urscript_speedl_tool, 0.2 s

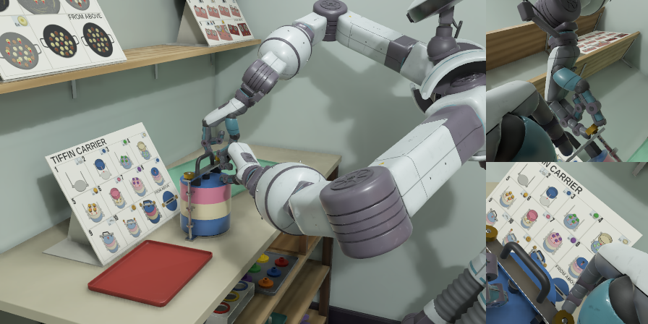R -64 436 1497, 0 100 -2, -100 0 6, 10, tips 20 36 153, 24 79 154, 9 54 86. L -48 454 1391, -52 55 65, 19 82 -54, 3, tips 21 -41 153, 24 -75 155, 9 -54 93. Base. Camera 635, 0 29 96, 100 -1 0

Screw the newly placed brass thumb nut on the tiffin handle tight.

speedl(in_tool([0.001, -0.001, -0.002, 0.00, -0.02, 1.89]), a=5) # right
rq_move(255) # right
set_thumb([0.002, 0.005, -0.005]) # right
set_index([0.000, -0.005, -0.005]) # right
set_middle([0.000, 0.000, -0.011]) # right
speedl(in_tool([0.000, 0.000, 0.000, 0.00, 0.00, 0.00]), a=5) # left
rq_move(214) # left
set_thumb([0.000, 0.000, 0.000]) # left
set_index([0.000, 0.000, 0.000]) # left
set_middle([0.000, 0.000, 0.000]) # left
set_base([0.000, 0.000, 0.00])
